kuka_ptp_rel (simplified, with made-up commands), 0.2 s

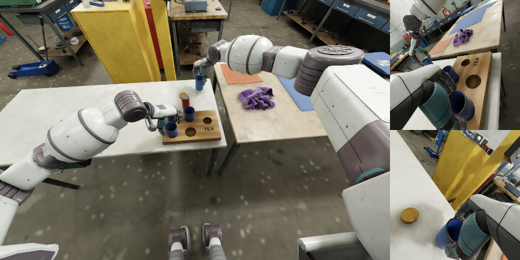R joints 102 28 -98 62 83 -39 8, 951 -113 891, 1 0 -100, 87 50 0, 55, tips 22 19 153, 30 96 154, 5 92 155. L joints 58 48 -52 126 49 -67 16, 573 82 897, 0 0 -100, -69 73 0, 78, tips 21 -8 153, 30 -107 155, 6 -107 154. Torso joints 491. Base. Camera 180 -6 1443, 55 -5 -84, -9 -100 0

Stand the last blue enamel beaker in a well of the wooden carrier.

R: PTP_REL {A1 2.08, A2 2.89, A3 -1.04, A4 5.77, A5 -1.22, A6 -0.87, A7 2.91}
R: GRIP(39.9)
R: SET_thumb({thumb_x -1.6, thumb_y 0.3, thumb_z 0.1})
L: PTP_REL {A1 2.19, A2 0.20, A3 1.19, A4 0.43, A5 2.77, A6 -1.98, A7 -0.05}
L: GRIP(78.3)
